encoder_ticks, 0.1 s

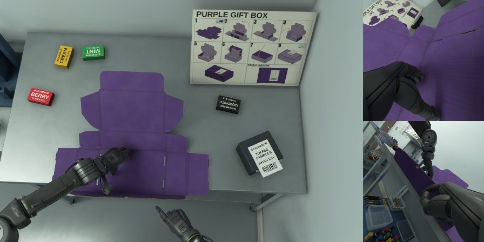R joints 12 59 -30 132 43 -36 16, 451 -138 864, 36 31 -88, 66 58 47, 0, tips 27 66 79, 24 91 103, 5 34 54, -8 32 49, -19 32 46. L joints 87 27 -97 79 79 -45 16, 623 42 864, 1 0 -100, -76 65 -1, 69, tips 13 2 105, 18 -80 105, 3 -81 105, -11 -81 102, -23 -81 89. Torso joints 640. Base. Camera 325 -182 2160, 34 1 -94, 5 -100 1
2190,2723,1710,3553,2534,1642,2232,0,27,66,79,24,91,103,5,34,54,-8,32,49,-19,32,46,3039,2358,949,2946,2944,1535,2233,69,13,2,105,18,-80,105,3,-81,105,-11,-81,102,-23,-81,89,640,0,0,2048

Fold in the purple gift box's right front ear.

2286,2900,1611,3444,3015,1763,1836,0,27,66,80,24,92,102,5,34,54,-8,31,50,-19,32,46,3028,2355,946,2938,2949,1540,2222,53,13,-8,106,18,-74,106,3,-78,105,-11,-81,102,-23,-82,89,639,0,0,2048
